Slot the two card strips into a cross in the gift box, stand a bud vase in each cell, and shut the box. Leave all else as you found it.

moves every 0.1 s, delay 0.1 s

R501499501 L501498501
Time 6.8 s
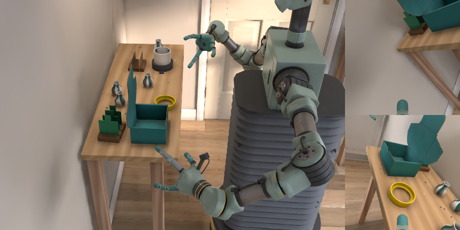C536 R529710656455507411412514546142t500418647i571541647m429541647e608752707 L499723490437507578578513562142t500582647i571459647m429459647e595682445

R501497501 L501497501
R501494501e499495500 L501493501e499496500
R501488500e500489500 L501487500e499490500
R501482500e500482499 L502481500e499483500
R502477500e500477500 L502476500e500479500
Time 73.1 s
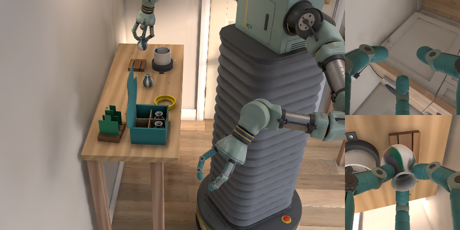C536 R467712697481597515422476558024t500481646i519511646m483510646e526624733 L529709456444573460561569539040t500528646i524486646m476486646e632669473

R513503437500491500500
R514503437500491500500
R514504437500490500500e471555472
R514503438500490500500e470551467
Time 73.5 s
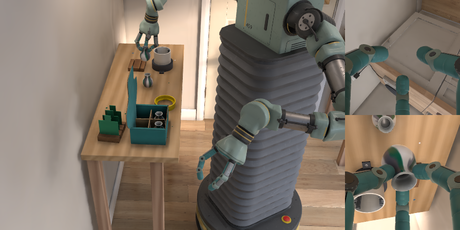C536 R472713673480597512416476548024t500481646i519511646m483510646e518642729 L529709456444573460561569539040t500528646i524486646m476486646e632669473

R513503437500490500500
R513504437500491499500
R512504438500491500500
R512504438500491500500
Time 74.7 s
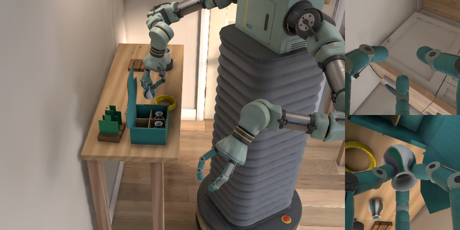C536 R479720602478598504403478514024t500481646i519511646m483509646e489674672 L529709455444573461561569539040t500528646i524486646m476486646e633668473

R486505460499493500500e503514460
R489504473500495500500
R494502487
R498500496499499501500t500507497i492494496m508496497
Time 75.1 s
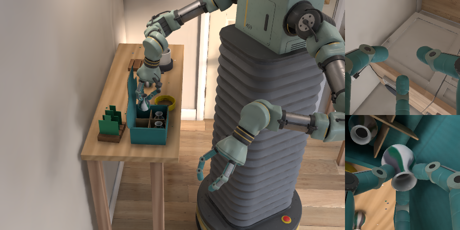C536 R474723587479598502402479506024t500481646i519511646m484510646e489678656 L529709455444573461561569539040t500528646i524486646m476486646e633668473

Rt500506498i494495497m506497498
hold
hold
Rt500506497i493496497
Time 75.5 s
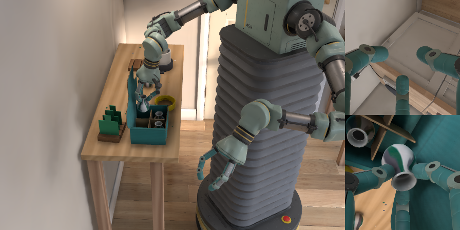C536 R473723587478598501403478506025t500480647i519511646m483510646e490679655 L529709455444573461561569539040t500528646i524486646m476486646e633668473

hold
R500498502
R500498503
hold
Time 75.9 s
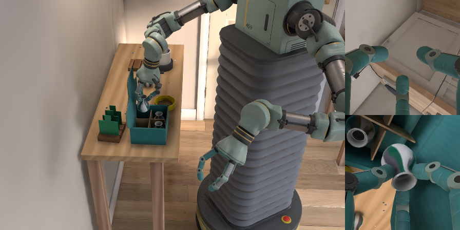C536 R473723587478598501403478506025t500480646i519511646m483510647e490679655 L529709455444573461561569539040t500528646i524486646m476486646e633668473

hold
hold
R498506502501500499500
R495515503501501499500
R495527503
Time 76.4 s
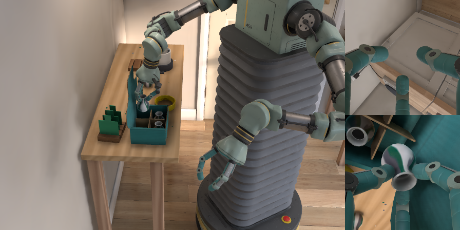C536 R473723587478598502403478506025t500480646i519511646m483510647e490679655 L529709455444573461561569539040t500528646i524486646m476486646e633668473

R497533503
R498533502
R498529502t500507497i492495496m508495496e515521497
R498523501t500508497i491494496m509495496
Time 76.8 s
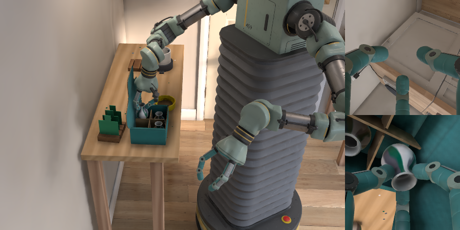C536 R471735588479598503402479506025t500480646i519511646m483510647e494686655 L529709455444573461561569539040t500528646i524486646m476486646e633669473

R498518501t500506498i494496497m507496497
R499513501
R500510501t500504498i495497498m505497498
R500506502t500502499i498499499m502499499
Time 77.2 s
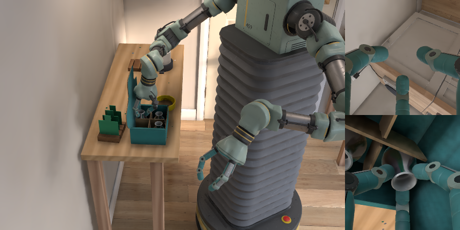C536 R470743588479598503402479506025t500480646i519511646m483510646e498691655 L529709455444573461561569539040t500528646i524486646m476486646e633668473

R498502502t500499500i501500500m499500500
Rt500498500i502501500m498501500
Rt500497500i502501500m498502500
hold
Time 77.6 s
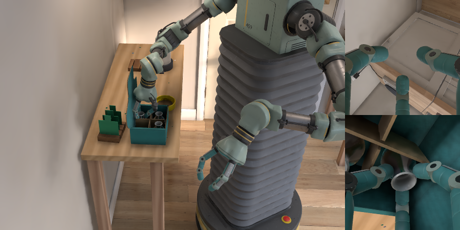C536 R470745588479598502402479506028t500478647i520512646m482510647e499692655 L529709455444573461561569539040t500528646i524486646m476486646e633668473

hold
Ri501501500m499500500
hold
Ri501502500
R501496501i501502500
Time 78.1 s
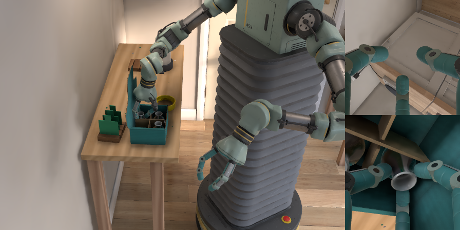C536 R470745588479598502403479506031t500477646i522512646m481512647e499692655 L529709455444573461561569539040t500528646i524486646m476486646e633668473

R503490501
R505482503i501501500
R509475507t500499500m498501500
R513471517i499499501
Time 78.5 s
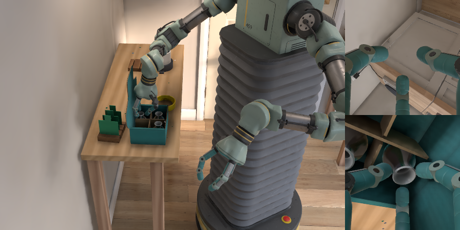C536 R471741588479598502403479507032t500477646i522514646m480511647e498691655 L529709455444573461561569539040t500528646i524486646m476486646e633668473

R517472533t500499500
R518475548
R518478556
R515478559e502481555
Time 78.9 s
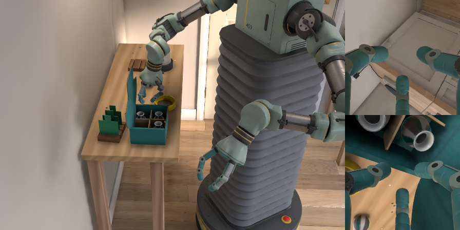C536 R476731600478598502403478506034t500475646i522513647m478512647e495685666 L529709455444573461561569539040t500528646i524486646m476486646e633668473

R510477560e506479555
R503475558e508476554
R492474555e509472551
R481475550e510473543
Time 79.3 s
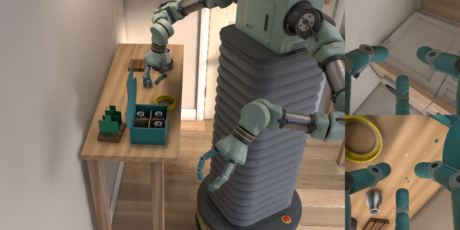C536 R479722622478598502403478506034t500475646i521513647m478512647e496677688 L529709456444573461561569539040t500528646i524486646m476486646e633669473

R467480540e508480529
R462486528
R466493517
R477496510
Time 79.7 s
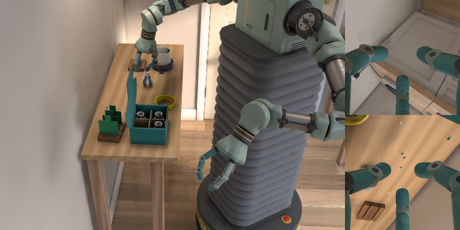C536 R467716636479598502402479506034t500475646i521513647m478512647e500669701 L529709456444573460561569539040t500528646i524486646m476486646e632668473

R488498505
hold
R501499501500500500500
hold
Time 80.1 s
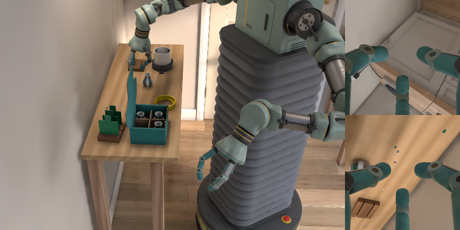C536 R462715637479598502402479506034t500475646i521513647m478512647e500668701 L529709456444573461561569539040t500528646i524486646m476486646e632669473

hold
B501502497
B505511485
B511524468
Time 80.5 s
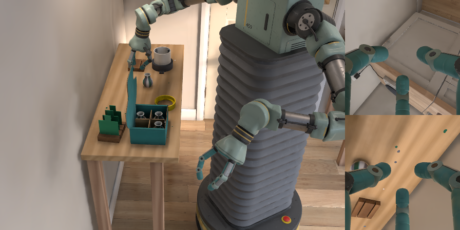C536 R463715638479598502402479507034t500475646i521513647m478512647e500668701 L528708456444573461562569539040t500528646i524486646m476486646e632668473

B516535451
B520542442
B521543440
B519539446
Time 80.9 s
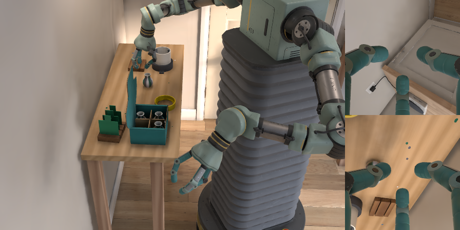C536 R469715641480598505405479522034t500475646i521513647m478512647e512668698 L506709451438573470567569529040t500528646i524486646m476486646e614669456

B514530458
B507517476
hold
hold
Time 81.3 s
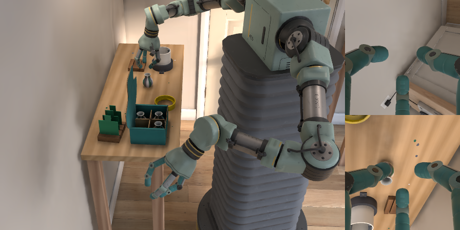C536 R473715642481598508407479531034t500475646i521513647m478512647e526668696 L490710449436573477570568522040t500528646i524486646m476486646e595669441

hold
hold
hold
hold
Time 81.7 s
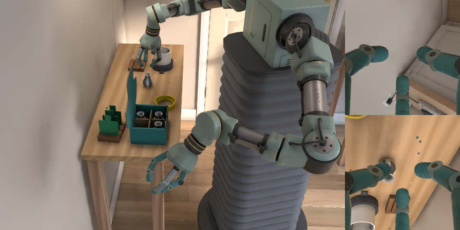C536 R474715644480598507407479531034t500475646i521513647m478512647e526668696 L491708451436573476569569522040t500528646i524486646m476486646e595668441

hold
hold
hold
hold
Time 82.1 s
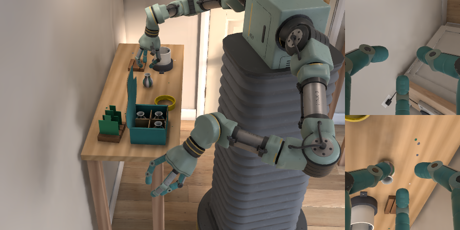C536 R473715643481598508407479531034t500475646i521513647m478512647e525668695 L491709450436573476569569522040t500528646i524486646m476486646e595668441

hold
R501505508t500497500i503501500m497502500
R502513518500500501500
R504522534500500502500
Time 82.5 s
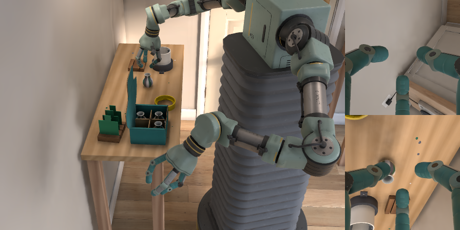C536 R473717645481598507407479531036t500474646i523513647m477513647e526668696 L491709450436573476569569522040t500528646i524486646m476486646e595669441

R505527544501500503500t500499500
R505531550501500503500
R504532547501500503500
R503528535
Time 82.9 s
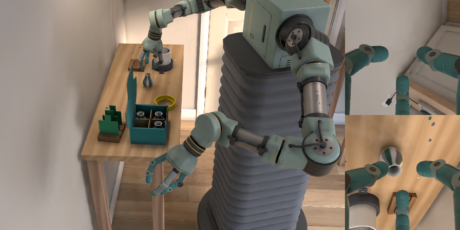C536 R475727660478597508408476531040t500472647i524514647m475514647e537668704 L491708451436573476569569522040t500528646i524486646m476486646e595668441

R502522520500500502500
R502513508
hold
hold
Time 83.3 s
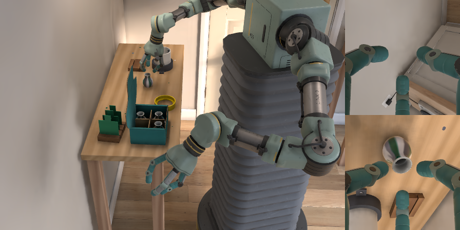C536 R475735668476597508409475531040t500472647i524514647m475514647e543668707 L491709451436573476569569522040t500528646i524486646m476486646e595669441

hold
R501499500
hold
R500503500
R499508501
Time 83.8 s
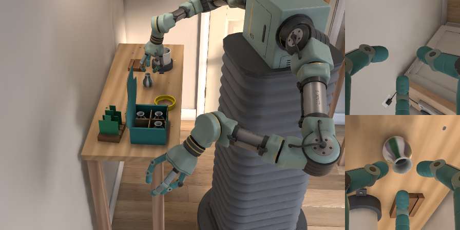C536 R475735668476597508409474531040t500472647i524514647m475514647e543668707 L491709451436573476569569522040t500528646i524486646m476486646e595669441

R498514501
R497518502
R497518501500500501500t500505500i496498500m505497500
R498516502
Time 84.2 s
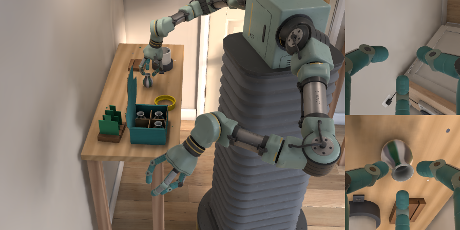C536 R474741668476597508409475531040t500472647i524514647m475514647e543671706 L491709450436573476569569522040t500528646i524486646m476486646e595669441

R499510501t500505500i496497500
R500505501t500505500i495497500m505497500
Rt500505500m505497500
Rt500505500i495497500m505497500
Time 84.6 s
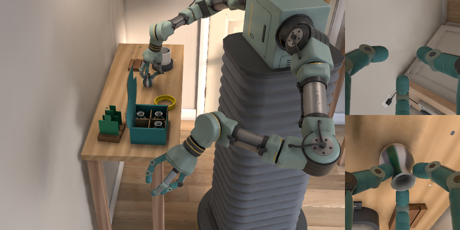C536 R473745669475597508409474531027t500479647i519511647m481511647e543673705 L491709451436573476569569522040t500528646i524486646m476486646e595669441

Rt500502499i496498498m504498498
Rt500505497i492495495m508496495
Rt500508495i488493493m512493493
Rt500508496m511494494
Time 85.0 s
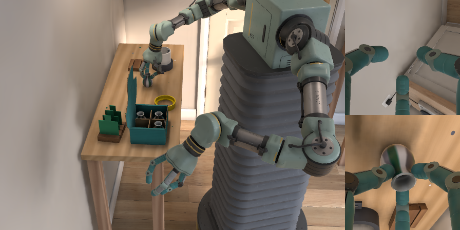C536 R473745669475597508409474531025t500480646i518510646m482510646e543673705 L491709450436573476569569522040t500528646i524486646m476486646e595669441

R500498499i489495495
Rm510495495
hold
hold
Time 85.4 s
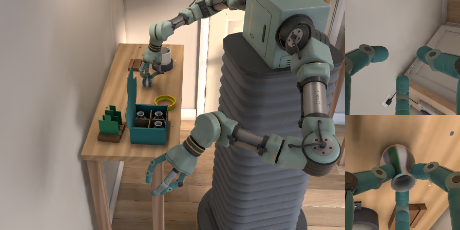C536 R473745668475596508409474531024t500481646i518510646m482510646e543674704 L491709451436573476569569522040t500528646i524486646m476486646e595669441

R502492498
R502484494500499500500
R505476482500498500500
R507474469500497499500
R510473456500496499500
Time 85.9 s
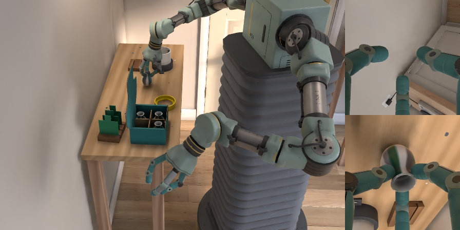C536 R473741666475597508408474530024t500481646i518510646m482510646e542672705 L491709451436573476569569522040t500528646i524486646m476486646e595669441

R512473450500495499500e480511482
R513475447500495499500
R512476446500496499500
R510478445500496499500
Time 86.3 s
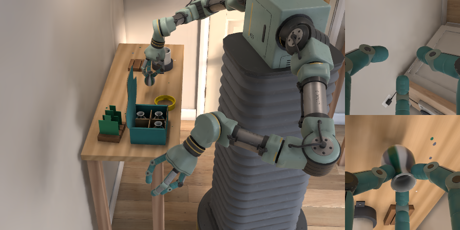C536 R477731648476597507406475525024t500481646i518510646m482510646e536675699 L491709450436573476569569522040t500528646i524486646m476486646e595668441

R508479444500496499500
R505481443499496499500
R503483442499496499500
R501485442500495499500e463503453
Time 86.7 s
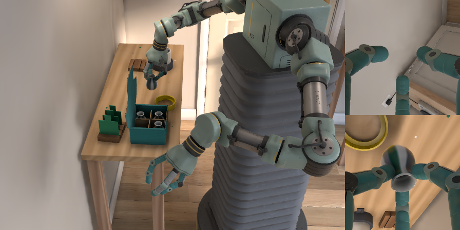C536 R480724627477597505405476520024t500481646i518510646m482510646e523677687 L491709450436573476569569522040t500528646i524486646m476486646e595668441

R499487442500495499500e465502449
R496490441500496499500e468502447
R493493441499496500500e472501445
R491497442499496500500e478503444
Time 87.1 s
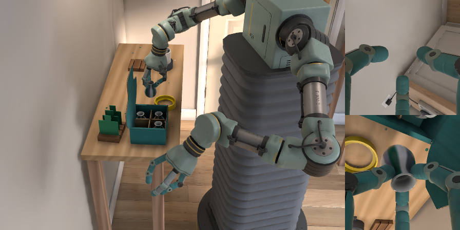C536 R480719605478597504404477515024t500481646i518510646m482510646e510678669 L491709450436573476569569522040t500528646i524486646m476486646e595668441

R490501443499496499500e484506443
R489505446500496499500e490509444
R489508452500496500500e496512449
R491508463499497500500
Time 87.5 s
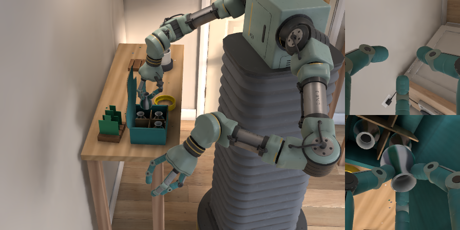C536 R476720583479598503403478510024t500481646i518510646m482510646e503679648 L491709450436573476569569522040t500528646i524486646m476486646e595668441

R494506475499498500500
R498502488
hold
hold
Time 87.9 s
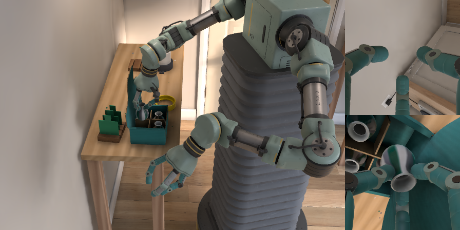C536 R473723572479598502402479507024t500481646i518510646m483510646e503682637 L491709450436573476569569522040t500528646i524486646m476486646e595668441

hold
hold
hold
hold
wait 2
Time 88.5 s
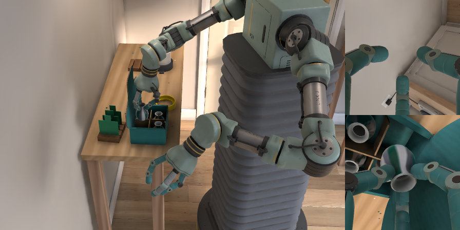C536 R473723572479598502403479507024t500481646i518510646m482510646e503682637 L491709450436573476569569522040t500528646i524486646m476486646e595668441

R501498502
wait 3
R497505500
R493514499499499501500
R493526499
R496533500
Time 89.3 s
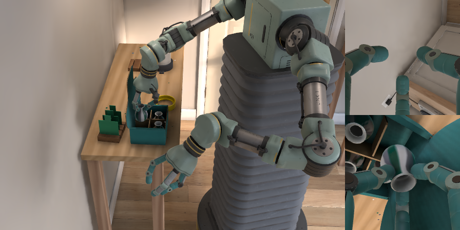C536 R471725571479598501403478507024t500481646i518510646m482510646e504684636 L491709450436573476569569522040t500528646i524486646m476486646e595668441

R498534501500500500500
R498530501
R498523502
R499518502m511496496
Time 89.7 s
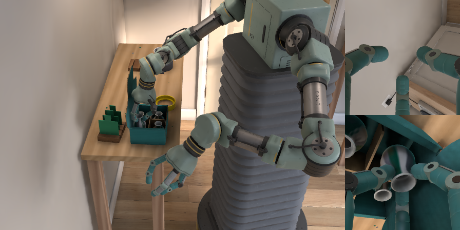C536 R470737571479598501403479506024t500481646i518510646m482510646e509691635 L491709450436573476569569522040t500528646i524486646m476486646e595668441

R500513501
R501511501t500506498i492496497m508497497
R500506501t500502499i497499499m503499499
R499502501t500499500i501500500m499500500
